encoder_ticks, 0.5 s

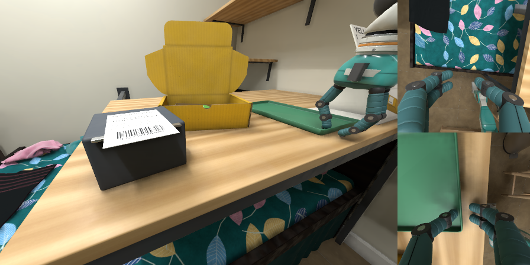R joints 66 127 -71 128 -79 52 23, 314 -467 861, 6 0 -100, -100 3 -6, 20, tips 0 -19 146, 12 18 147, -12 18 147. L joints 118 101 -85 124 -80 80 -40, 437 321 984, 18 0 -98, 1 -100 0, 39, tips 0 29 145, 12 -28 146, -12 -28 146. Torso joints 416. Base. Head -26 24. Camera 183 -40 980, 82 -40 -41, -44 -90 0
2802,3489,1238,3508,1153,2642,2305,20,0,-19,146,12,18,147,-12,18,147,3392,3192,1083,3464,1138,2962,1595,39,0,29,145,12,-28,146,-12,-28,146,416,0,0,2048,1753,2322

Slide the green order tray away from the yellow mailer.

2798,3484,1238,3506,1148,2638,2308,10,0,-15,145,12,13,147,-12,13,147,3392,3192,1083,3464,1138,2962,1595,40,0,29,145,12,-28,146,-12,-28,146,416,0,0,2048,1752,2323
